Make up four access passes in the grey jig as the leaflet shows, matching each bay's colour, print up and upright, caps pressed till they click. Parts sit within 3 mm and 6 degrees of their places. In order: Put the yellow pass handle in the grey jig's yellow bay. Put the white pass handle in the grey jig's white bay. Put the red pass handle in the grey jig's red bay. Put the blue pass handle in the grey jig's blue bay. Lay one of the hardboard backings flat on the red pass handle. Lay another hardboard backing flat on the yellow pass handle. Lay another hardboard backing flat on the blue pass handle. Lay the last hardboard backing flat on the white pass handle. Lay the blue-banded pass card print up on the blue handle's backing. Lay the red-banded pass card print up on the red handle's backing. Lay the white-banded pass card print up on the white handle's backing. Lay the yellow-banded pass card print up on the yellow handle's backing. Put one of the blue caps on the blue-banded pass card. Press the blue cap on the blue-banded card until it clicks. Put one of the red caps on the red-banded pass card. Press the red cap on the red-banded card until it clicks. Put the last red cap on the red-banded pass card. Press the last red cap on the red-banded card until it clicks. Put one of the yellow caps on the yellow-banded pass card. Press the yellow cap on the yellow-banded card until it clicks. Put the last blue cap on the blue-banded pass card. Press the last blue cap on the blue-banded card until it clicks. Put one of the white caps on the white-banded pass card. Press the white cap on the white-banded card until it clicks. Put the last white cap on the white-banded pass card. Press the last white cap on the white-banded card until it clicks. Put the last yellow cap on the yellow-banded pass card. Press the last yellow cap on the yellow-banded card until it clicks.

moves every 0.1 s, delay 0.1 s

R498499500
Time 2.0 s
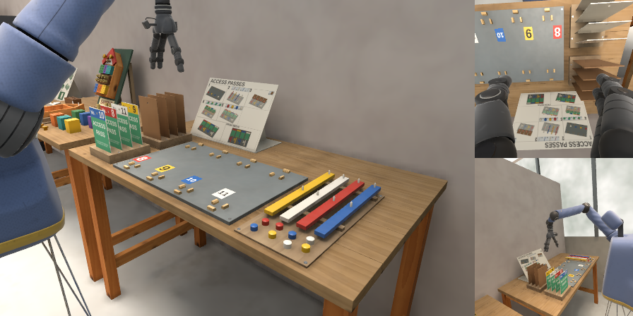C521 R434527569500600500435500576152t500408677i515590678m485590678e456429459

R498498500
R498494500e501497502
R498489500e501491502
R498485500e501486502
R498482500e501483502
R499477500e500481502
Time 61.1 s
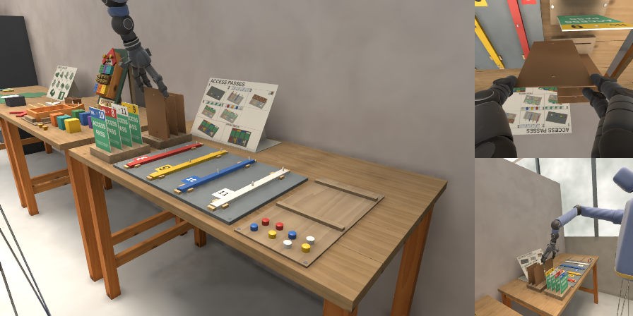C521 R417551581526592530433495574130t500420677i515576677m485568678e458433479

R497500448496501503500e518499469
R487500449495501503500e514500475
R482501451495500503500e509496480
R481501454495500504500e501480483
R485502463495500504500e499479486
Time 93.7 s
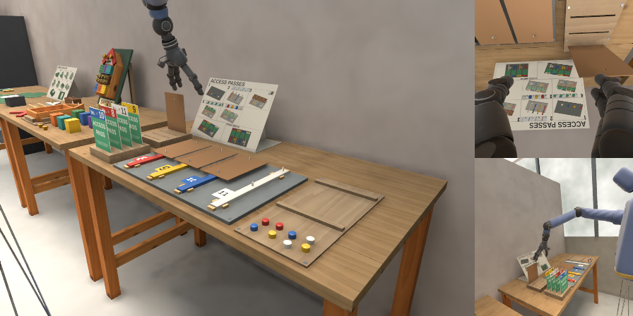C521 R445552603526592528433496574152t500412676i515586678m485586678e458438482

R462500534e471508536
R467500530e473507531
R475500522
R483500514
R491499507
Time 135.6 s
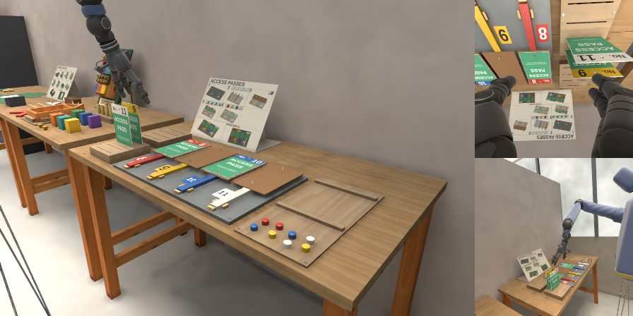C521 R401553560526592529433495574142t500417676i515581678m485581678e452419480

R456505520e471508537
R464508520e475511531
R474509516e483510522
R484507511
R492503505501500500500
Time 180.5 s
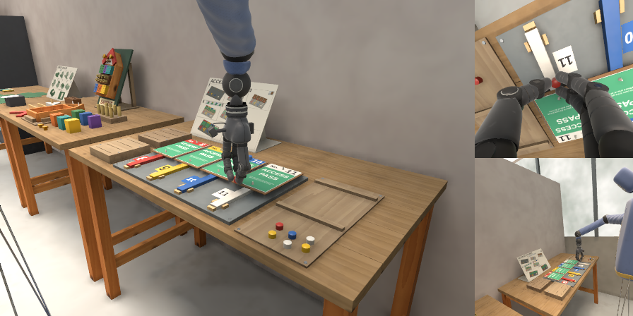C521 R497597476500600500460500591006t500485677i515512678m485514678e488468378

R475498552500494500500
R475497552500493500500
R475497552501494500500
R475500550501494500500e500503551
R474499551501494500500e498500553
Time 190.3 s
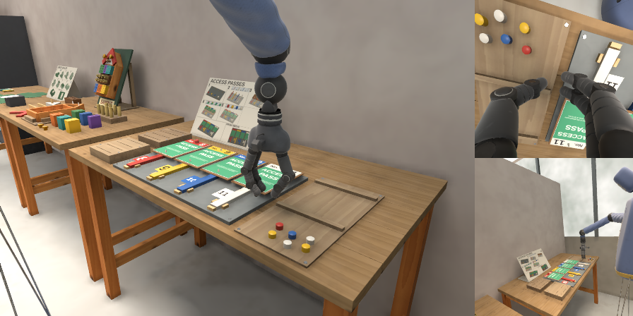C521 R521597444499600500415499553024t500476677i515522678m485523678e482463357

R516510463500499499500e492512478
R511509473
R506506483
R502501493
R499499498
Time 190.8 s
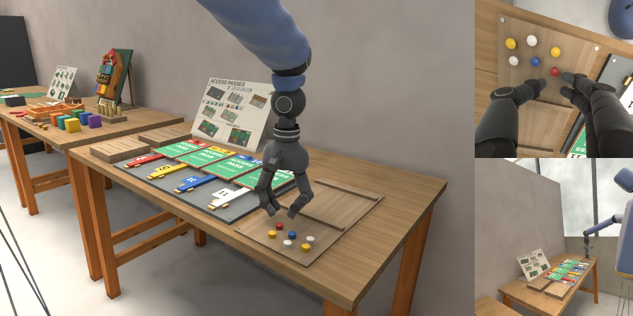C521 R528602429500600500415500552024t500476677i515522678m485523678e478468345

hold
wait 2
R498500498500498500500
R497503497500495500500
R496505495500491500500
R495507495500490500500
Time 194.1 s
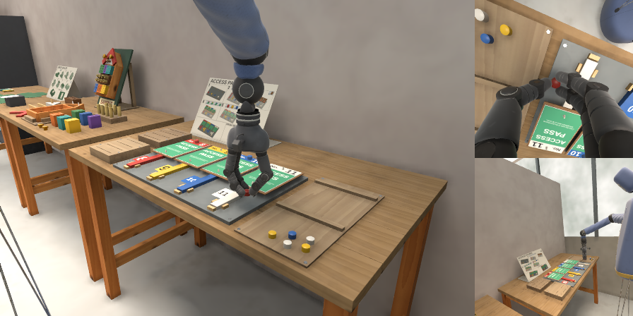C521 R505597452500600500411500545006t500485676i515512678m485514678e482466355

R462498544501504500500e510500537
R462500542500503501500
R463497543500503501500
R462499543500504500500
R462499543501504500500e506502542
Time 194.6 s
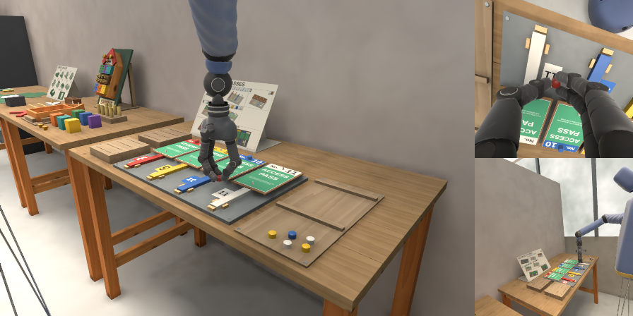C521 R485597475500600499414501551006t500485676i515512678m485514678e487466376

R462499543501504501500e505500543
R463498543501504500500
R462498544500504500500
R462499543500504500500e500506548
R463498544501504500500e498504547
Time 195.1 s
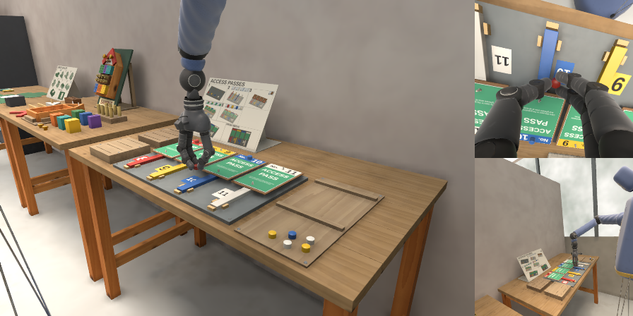C521 R463597501500600499419501558006t500485676i515512678m485514678e489467408

R463498543501503500500e496503548
R462498543500503501500
R462499543500504501500
R462499543501504500500e490507548
R462499542501504500500e487505549
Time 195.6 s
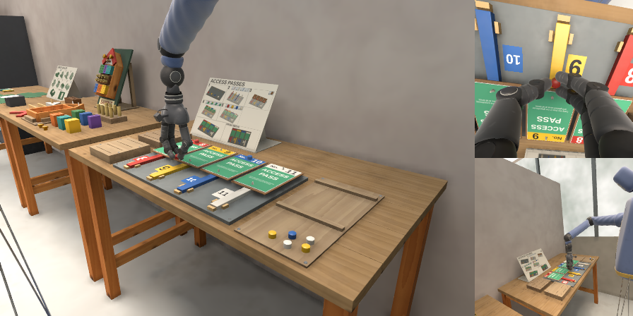C521 R445597522499600499422500563006t500485676i515512678m485514678e486469430

R462498543500504500500
R463498542500504500500
R466499540
R470502535501502500500e484507539
R477502526
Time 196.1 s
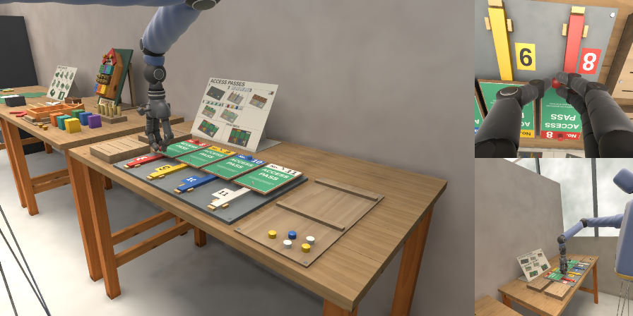C521 R426597544500600499426500568006t500485676i515512678m485514678e478472456

R484502516
R492503506
R498499502
hold
hold
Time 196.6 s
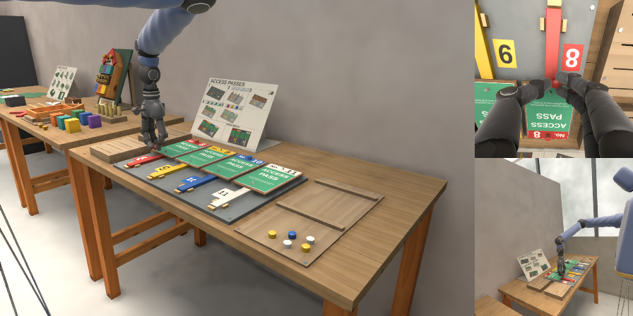C521 R421598550500600500427500568006t500485676i515512678m485514678e474473465

hold
R504499504
R511500507
R516500509
R517501510
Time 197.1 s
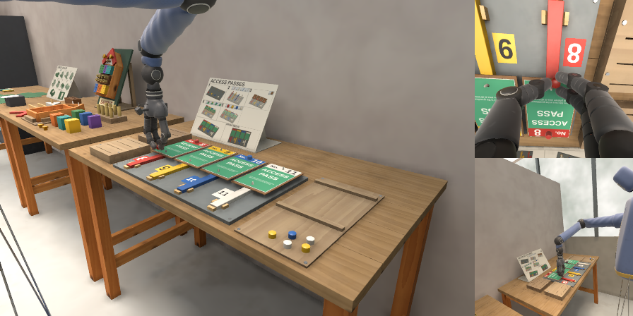C521 R424599552499600500427499568006t500485676i515512678m485514678e474473465

R512502508
R506503504500500499500
R501503501
R499504500
R499505500
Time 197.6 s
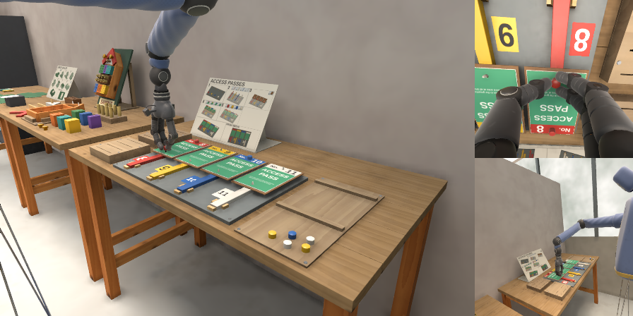C521 R429601555500600500427500568006t500485676i515512678m485514678e473474466

R499505500
hold
hold
hold
R499499500t500505498i500496499m500496499
R499500500t500502500i500499500m500499500
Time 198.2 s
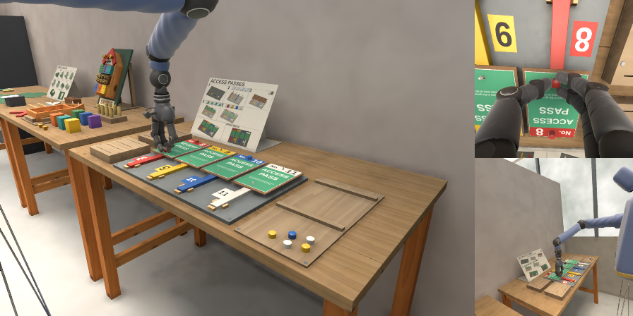C521 R429603555500600500427500568006t500485676i515512678m485514678e473476466

R499499500t500499500i500501500m500501500
R499496500t500498500i500502500m500502500
R498491500t500497500i500503500m500503500e500493502
R498486501
R495487504i500503500
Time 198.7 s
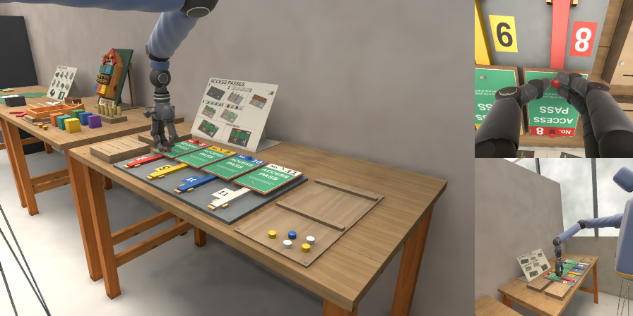C521 R430601555500600500427500568010t500483676i515514678m485517678e473474466

R492490507t500499500i500503500
R489495510t500499500
R489499511
R492502508
R496503503
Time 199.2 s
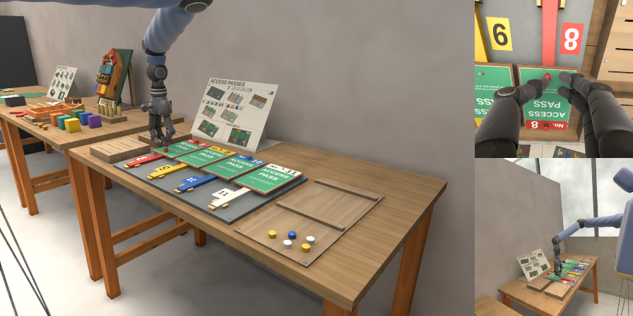C521 R425598559500600500427500568015t500481677i515518678m485518678e471473471

R498503500500500500500
R498503500
R498504500
R498506500
R499508500t500498501
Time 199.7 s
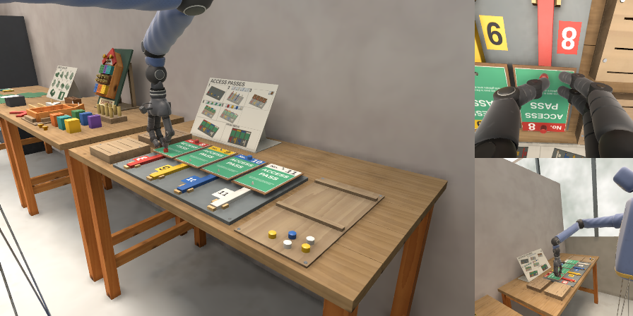C521 R425599560500600500427500568014t500481676i515518678m485518678e470474471

R498510500
hold
Rt500497502
Rt500496503
hold
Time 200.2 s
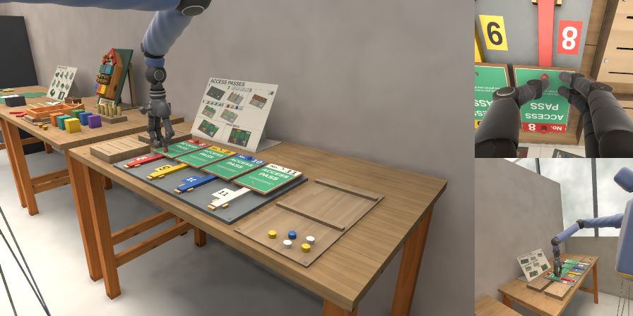C521 R425600560501600499427501568014t500482675i515518678m485518678e470474472

R498508500
R499501500t500496503
R500493499t500491503i500505500m500504500
R503487493501501501500t500491503
R507484485501502501500t500495500
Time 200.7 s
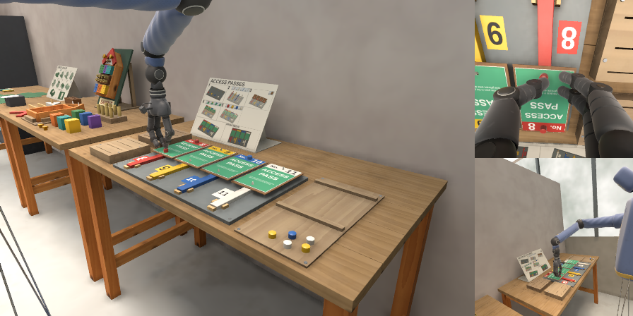C521 R425599560501600499427501568018t500478678i515519678m485519678e470474472

R515488475501503500500t500501499e515491472
R522495465500505500500t500503498e518495464
R527499458500506500500e520499456
R529501455499506500500e519501452
R531499454499506500500e519499449
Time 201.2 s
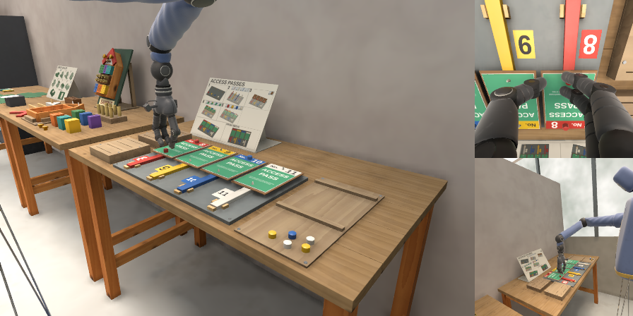C521 R435595545500600500432500574025t500475677i515523678m485522678e479470455

R530501453499507500500e516501449
R531497455500507500500e514499447
R529500454499506500500e512500448
R530499454499506500500e509500449
R530499454499507500500e507499449
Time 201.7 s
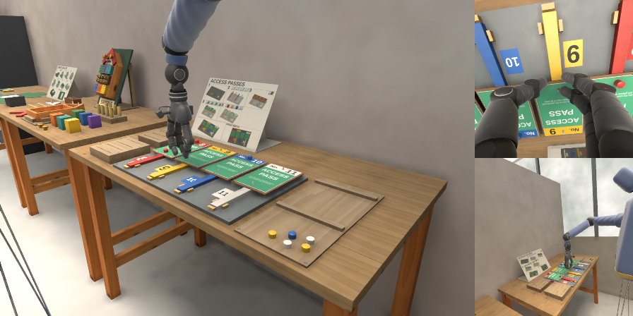C521 R453595520500600500441500581024t500476677i515523678m485522678e487469427

R530500454499507500500e505502448
R530499454500506500500e502501448
R530499454500506500500e500501448
R531499454500507499500e498499450
R531499454499507499500
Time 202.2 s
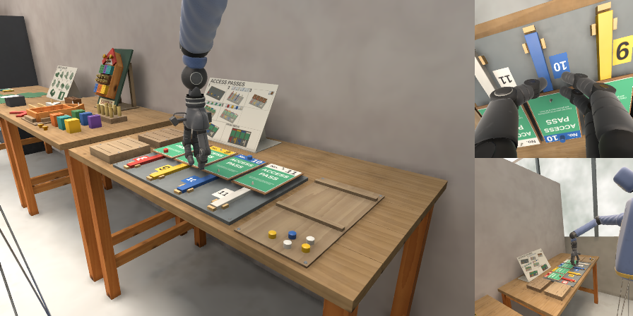C521 R470595495499600500452500588024t500476677i515523678m485522678e489469398

R530499454499506500500
R530499454500506500500
R530499453500507500500e491500452
R530499453499507499500
R530499454499507499500
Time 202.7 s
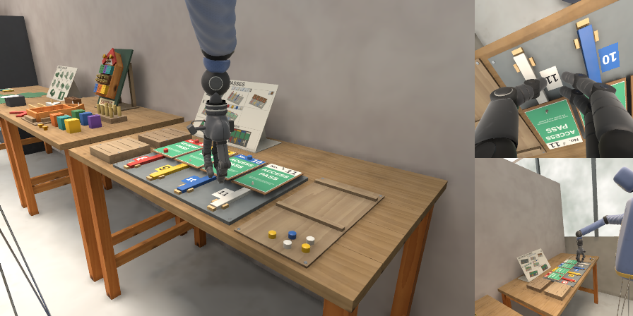C521 R487596470499600500463499593024t500476677i515523678m485522678e486469370

R530500454499506500500
R531498454500506500500
R530499454500507499500e486501463
R530499454500507499500e486500467
R530500454499506499500e487504470
